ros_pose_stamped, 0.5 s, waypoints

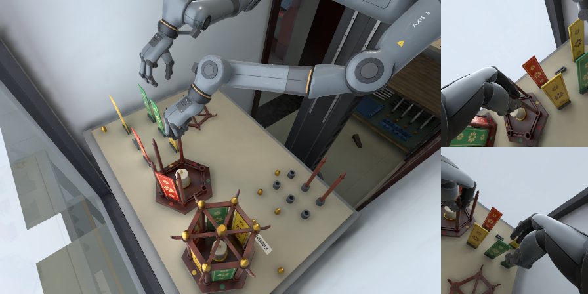R 584 -269 266, -1 1 -100, 100 0 -1, 34, tips 17 22 124, 26 72 125, 6 72 124, -13 41 67. L 630 -88 201, 4 -2 -100, -100 7 -4, 2, tips 17 -37 123, 24 -56 125, 6 -54 124, -13 -42 57. Base. Camera 827 353 748, -39 -47 -79, -80 60 4
right_pose: {position: {x: 0.5838, y: -0.2693, z: 0.2657}, orientation: {x: -0.708, y: -0.707, z: -0.001, w: 0.007}}
right_gripper: {position: 0.0339}
right_thumb: {thumb_x: 0.0168, thumb_y: 0.0216, thumb_z: 0.1238}
right_index: {index_x: 0.0258, index_y: 0.0721, index_z: 0.1246}
right_middle: {middle_x: 0.0056, middle_y: 0.0719, middle_z: 0.1242}
right_ring: {ring_x: -0.0131, ring_y: 0.0406, ring_z: 0.0665}
left_pose: {position: {x: 0.6303, y: -0.0883, z: 0.2006}, orientation: {x: -0.683, y: 0.730, z: -0.022, w: 0.008}}
left_gripper: {position: 0.0016}
left_thumb: {thumb_x: 0.0171, thumb_y: -0.0372, thumb_z: 0.1232}
left_index: {index_x: 0.0243, index_y: -0.0564, index_z: 0.1249}
left_middle: {middle_x: 0.0056, middle_y: -0.0543, middle_z: 0.1244}
left_ring: {ring_x: -0.0135, ring_y: -0.0420, ring_z: 0.0567}
base: {forward: 0.0000, left: 0.0000, turn_left: 0.000}

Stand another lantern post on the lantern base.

right_pose: {position: {x: 0.5837, y: -0.2694, z: 0.2659}, orientation: {x: -0.708, y: -0.707, z: -0.001, w: 0.007}}
right_gripper: {position: 0.0340}
right_thumb: {thumb_x: 0.0168, thumb_y: 0.0215, thumb_z: 0.1232}
right_index: {index_x: 0.0257, index_y: 0.0723, index_z: 0.1246}
right_ring: {ring_x: -0.0131, ring_y: 0.0406, ring_z: 0.0666}
left_pose: {position: {x: 0.6307, y: -0.0885, z: 0.1907}, orientation: {x: -0.683, y: 0.730, z: -0.023, w: 0.008}}
left_gripper: {position: 0.0000}
left_thumb: {thumb_x: 0.0188, thumb_y: -0.0513, thumb_z: 0.1178}
left_index: {index_x: 0.0233, index_y: -0.0464, index_z: 0.1209}
left_middle: {middle_x: 0.0056, middle_y: -0.0469, middle_z: 0.1205}
left_ring: {ring_x: -0.0135, ring_y: -0.0430, ring_z: 0.0567}
